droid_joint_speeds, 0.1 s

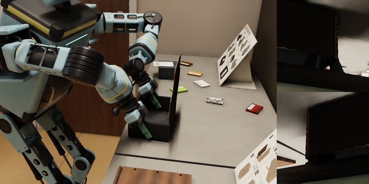R joints 124 21 -129 117 -137 61 -69, 494 -85 26, 54 6 -84, -10 99 1, 13. L joints 117 34 -121 126 -143 76 -67, 470 155 34, 57 6 -82, -10 100 1, 31. Torso joints 417. Base. Camera 762 -1033 669, -28 86 -43, 95 32 1

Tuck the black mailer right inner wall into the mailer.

[0.01, 0.00, -0.01, 0.02, -0.01, 0.03, 0.00, 0.88, 0.00, 0.00, 0.00, 0.00, 0.00, 0.00, 0.00, 0.72, 0.000, 0.000, 0.000, 0.00]
